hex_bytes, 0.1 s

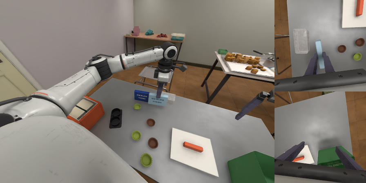R 479 336 172, 0 100 0, 69 0 -72, 128. L 133 388 415, 0 100 0, -23 0 -97, 22. Base. Camera 518, 0 66 75, 100 0 0

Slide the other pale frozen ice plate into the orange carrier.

8008008008008008000007B48286D17FF7FE7F2DC4800800800
